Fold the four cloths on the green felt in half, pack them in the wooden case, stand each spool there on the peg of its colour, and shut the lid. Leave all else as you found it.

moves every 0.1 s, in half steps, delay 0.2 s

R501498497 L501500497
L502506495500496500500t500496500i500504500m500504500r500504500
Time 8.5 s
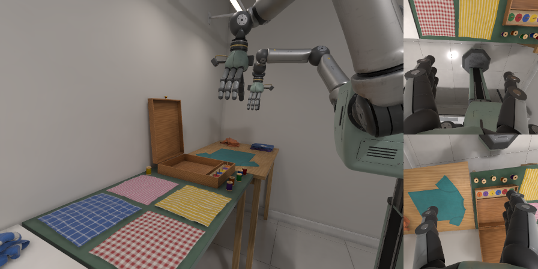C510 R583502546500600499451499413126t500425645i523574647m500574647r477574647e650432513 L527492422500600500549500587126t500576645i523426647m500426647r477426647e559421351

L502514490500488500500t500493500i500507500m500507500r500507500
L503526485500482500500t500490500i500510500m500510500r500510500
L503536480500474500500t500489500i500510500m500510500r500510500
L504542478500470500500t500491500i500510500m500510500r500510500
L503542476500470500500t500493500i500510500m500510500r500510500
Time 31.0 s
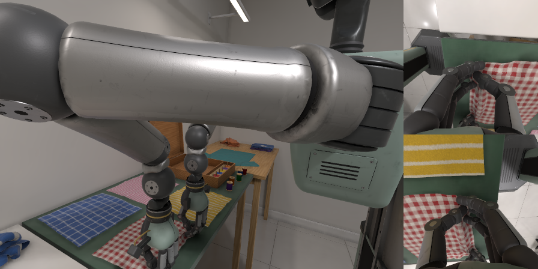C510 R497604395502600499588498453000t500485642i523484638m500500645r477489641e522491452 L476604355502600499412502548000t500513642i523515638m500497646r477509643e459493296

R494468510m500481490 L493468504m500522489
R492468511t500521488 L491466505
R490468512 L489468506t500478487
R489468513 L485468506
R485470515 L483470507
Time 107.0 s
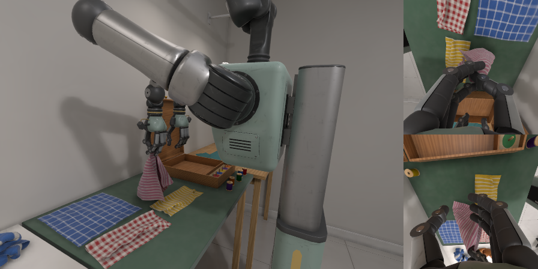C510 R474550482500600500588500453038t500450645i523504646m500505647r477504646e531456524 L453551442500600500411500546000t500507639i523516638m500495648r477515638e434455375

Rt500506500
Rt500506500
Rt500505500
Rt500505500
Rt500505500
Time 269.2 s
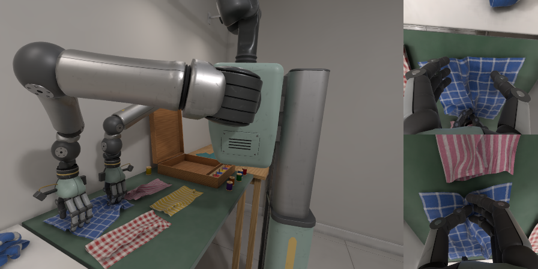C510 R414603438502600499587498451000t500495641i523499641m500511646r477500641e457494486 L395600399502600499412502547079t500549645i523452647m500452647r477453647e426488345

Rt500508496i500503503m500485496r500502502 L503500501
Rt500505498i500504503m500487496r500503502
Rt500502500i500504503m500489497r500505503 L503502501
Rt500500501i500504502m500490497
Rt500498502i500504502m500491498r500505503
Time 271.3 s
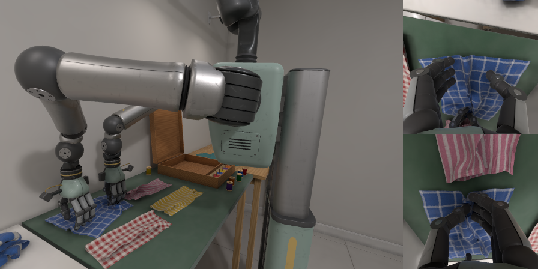C510 R414603438502600499587498451000t500490644i523505647m500508647r477506646e457494486 L397601401502600499408502538058t500538645i523462647m500462646r477463647e426490346

L504514503r500501500
L503512501
L503506501
Lt500501500
L504504500
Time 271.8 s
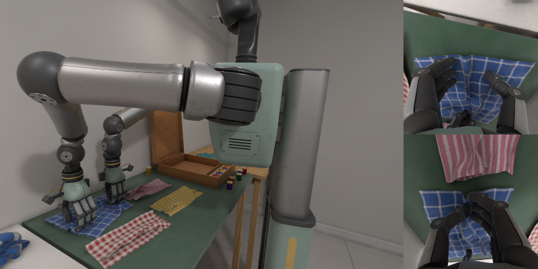C510 R414603438502600499587498451000t500490644i523505647m500508647r477506646e457494486 L397604401502600499407502536056t500537645i523464647m500463646r477464647e426492347

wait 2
Lt500497500i500503500m500503500r500503500
Lt500495500i500505500m500505500r500505500
Li500505500m500505500r500505500
Li500505500m500505500r500505500
Lt500495500i500506500m500505500r500505500
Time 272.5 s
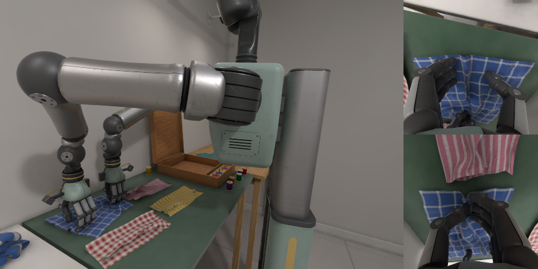C510 R414603438502600499587498451000t500490644i523505647m500508647r477506646e457494486 L397604401501600499407501536053t500536645i523466647m500466646r477466647e426492346

Li500506500m500505500r500505500
Lt500495500i500506500m500505500r500505500
Lt500495500i500506500m500505500r500505500
Li500506500m500505500r500505500
Lt500495500i500506500m500505500r500505500
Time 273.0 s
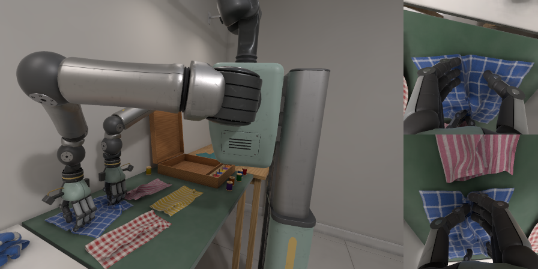C510 R414603438502600499587498451000t500490644i523505647m500508647r477506646e457494486 L397604402501600499407501536043t500534645i523474647m500473646r477473647e426492346

Lt500495500i500506500m500505500r500505500
L505504497t500495500i500506500m500505500r500505500
Lt500499500i500506500m500505500r500505500
Lt500501500i500506500m500505500r500505500
Li500506500m500505500r500505500
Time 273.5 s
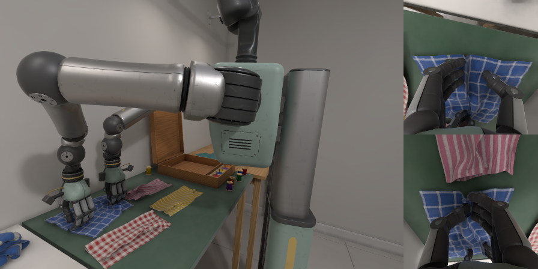C510 R414603438502600499587498451000t500490644i523505647m500508647r477506646e457494486 L397604402501600499407501536034t500531645i523483647m500480646r477481647e426492346

Lm500505500r500505500
Lm500505500r500505500
Lm500505500r500504500
Lt500488497i500507497m500505498r500505498
Lt500474492i500514494m500510495r500511495
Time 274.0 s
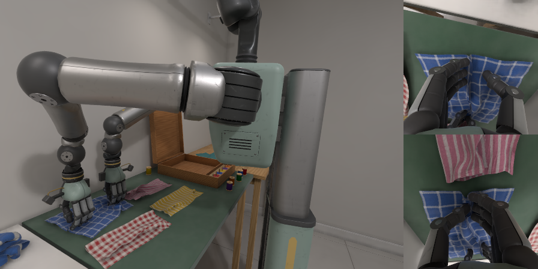C510 R414603438502600499587498451000t500490644i523505647m500508647r477506646e457494486 L397604402501600499407501536028t500533645i523489647m500487647r477488647e426492346

Lt500464485i500519491m500515492r500516492
Lt500471487i500515493m500514494r500515493
Lt500481491i500511496m500512496r500511496
Lt500483492m500515495r500508498
Li500505499m500517494r500507498
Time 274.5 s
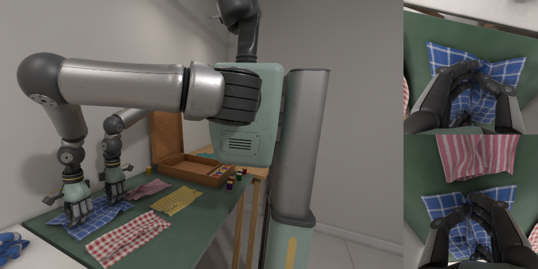C510 R414603438502600499587498451000t500490644i523505647m500508647r477506646e457494486 L397604401502600499407502536000t500511639i523506640m500494643r477502641e426493347

Lt500483492
Lt500485492i500503500m500517494r500506498
Lt500487494i500501501m500516494r500504499
Lt500490495i500499502m500515495r500502500
Lt500492497i500497503m500513496r500501501
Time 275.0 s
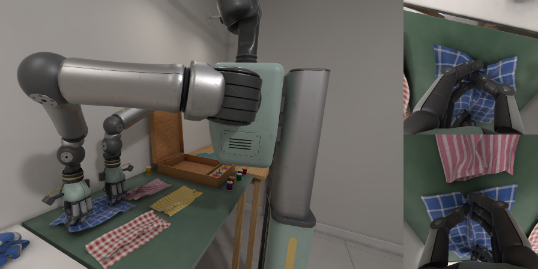C510 R414603438502600499587498451000t500490644i523505647m500508647r477506646e457494486 L397604401502600499407502537000t500510640i523513639m500494645r477507641e426492347

Lt500494498i500496503m500511497r500500501
Lt500497499i500495502m500510497r500499501
Lt500499500i500495502m500509497r500498501
Lt500501501i500495502m500508498r500497502
Lt500503501i500496502m500506498r500496502
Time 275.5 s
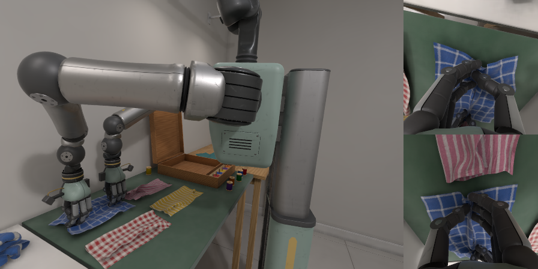C510 R414603438502600499587498451000t500490644i523505647m500508647r477506646e457494486 L397604401502600499407502537000t500511641i523509642m500494647r477507643e426492347

L503502501t500504502i500496502m500505499
Lt500504502r500497502
L503500501t500503502
Lt500503501i500498501m500503499
L500498500
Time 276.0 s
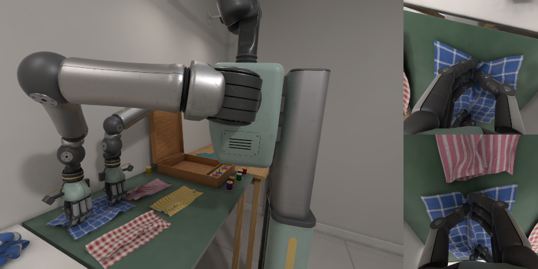C510 R414603438502600499587498451000t500490644i523505647m500508647r477506646e457494486 L397604401502600499407502536001t500516643i523503645m500497647r477502646e426492347

Lr500499500
Lm500501500
L503498501
hold
Lt500501501
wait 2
R502490499 L502490499501502502500i500499501
R504480498501498502500 L502480499501504502500
R506468499 L499470498501506502500
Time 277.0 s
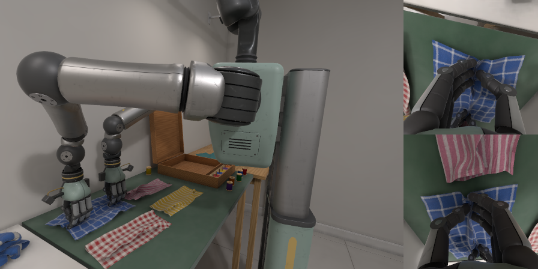C510 R414603438502600499587498451000t500490644i523505647m500508647r477506646e457494486 L397604401502600499407502536003t500519645i523501646m500498647r477500646e426492347

R506460499501500502500 L500464496501506502500
R505458497501500502500 L503460496501506502500
R507458496 L503458496500506500500
R509460495500498500500 L503458494500504500500t500492500i500490500m500492500r500490501
R509460495 L506460495500504500500
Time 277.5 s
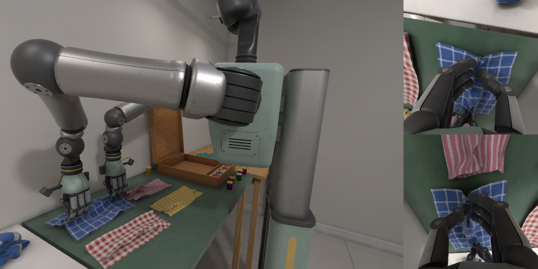C510 R414595438501600500587499451000t500490644i523505647m500508647r477506646e458489487 L397596401500600500409500541003t500519645i523500647m500499647r477500646e427487343

R511458494500498500500 L506458495
R512460496 L508458494500502500500e505472493
R511460494 L510460493501502502500r500499500
R512462494500498500500 L510462493
R514462493 L512462492500502500500
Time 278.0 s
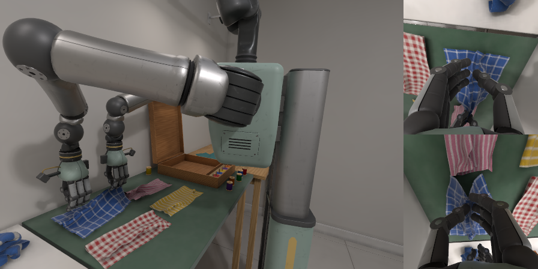C510 R417584436500600500588500453000t500490644i523505647m500508647r477506646e459482489 L398585399500600500410500544003t500512645i523491647m500491647r477491647e428480339

R514462493 L513462491
R514466493 L513466491500502500500
R512472494 L514470493
R511480494 L511478494497502499500
R508484498 L507484496
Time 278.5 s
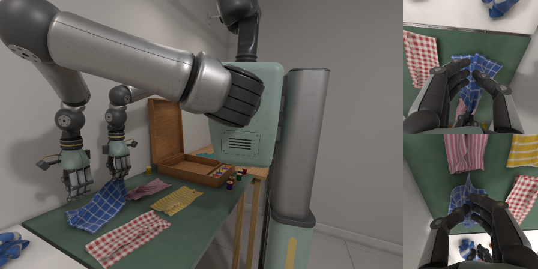C510 R420574434500600500588500453000t500490644i523505647m500508647r477506646e461476490 L400575396500600501411499546003t500511645i523490647m500491647r477491647e430474335

R504490500 L505492497500500500500
hold
hold
hold
hold
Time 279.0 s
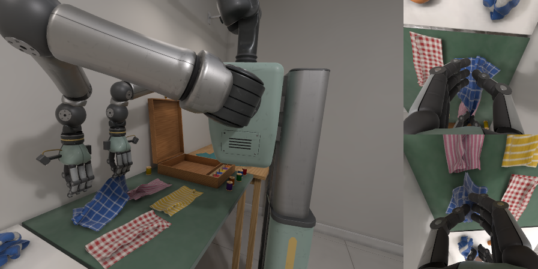C510 R421571434500600500588500453000t500490644i523505647m500508647r477506646e461475490 L402572395500600500411500546003t500511645i523490647m500491647r477491647e431472333

hold
R504500503 L504498503
hold
hold
L503500501
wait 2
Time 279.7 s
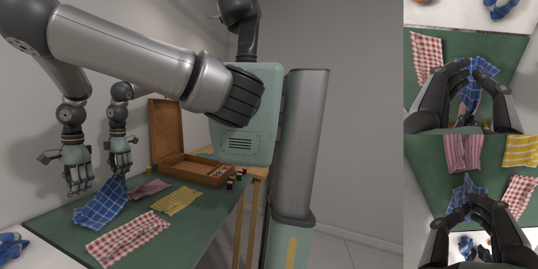C510 R421571434500600500588500453000t500490644i523505647m500508647r477506646e461475490 L402572395500600500411500546003t500511645i523490647m500491647r477491647e431472333

L499506507t500503500i500497500m500497500r500497500
L498518514499498498500t500507500i500493500m500493500r500493500
L497530520499496498500t500510500i500490500m500490500r500490500
L497536524500496500500t500511500i500489500m500489500r500489500
L497540524500496500500t500511500i500489500m500489500r500489500
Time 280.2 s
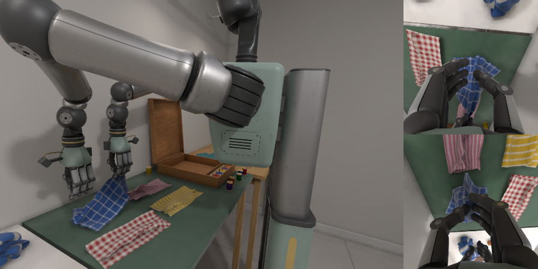C510 R421571434500600500588500453000t500490644i523505647m500508647r477506646e461475490 L401575397501600500411501545010t500515645i523486647m500487647r477487647e430473335

L497538520499496498500
R504498500 L498542519499496498500
Re501494497 L498542519
L498542519
L500542518e495528530
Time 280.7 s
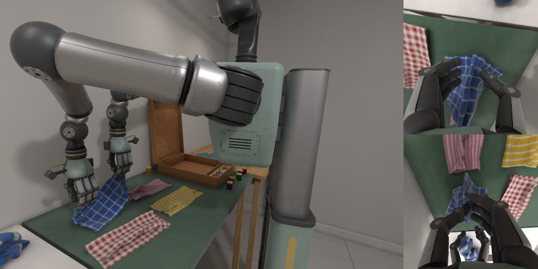C510 R421571434500600500588500453000t500490644i523505647m500508647r477506646e461474490 L400588404502600499409502542035t500527645i523474647m500474647r477474647e427482344

L500544513e497524529
L500544509
L503538505
L504530503
L503524501
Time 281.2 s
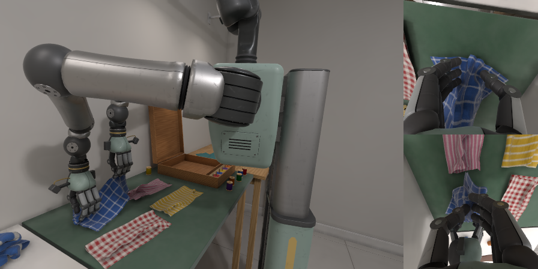C510 R421571434500600500588500453000t500490644i523505647m500508647r477506646e462474490 L399599407502600499409502542035t500527645i523474647m500474647r477474647e426488350

L503516501
L504508500
hold
hold
hold
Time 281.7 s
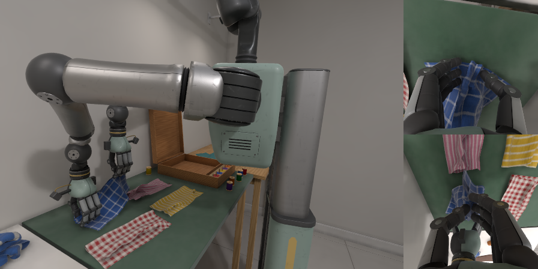C510 R421571434500600500588500453000t500490644i523505647m500508647r477506646e462474490 L399604407502600499409502542035t500527645i523474647m500474647r477474647e426492351

hold
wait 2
Lt500499500i500502500m500501500r500502500
Lt500495500i500505500m500505500r500506500
Li500505500
Lt500495500i500506500m500505500r500506500
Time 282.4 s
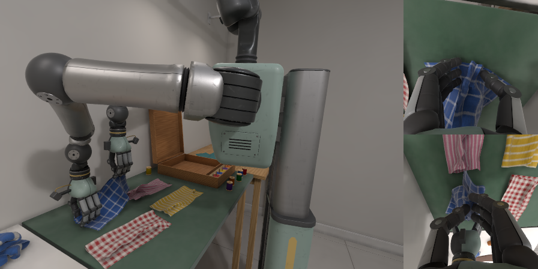C510 R421571434500600500588500453000t500490644i523505647m500508647r477506646e462474490 L399604407501600499409502542035t500527645i523475647m500475647r477475647e426492351

Lt500495500i500506500m500505500r500506500
Lt500495500i500506500m500505500r500506500
Lt500495500i500506500m500505500r500506500
Lt500495500i500506500m500505500r500506500
Lt500494500i500506500m500505500r500506500
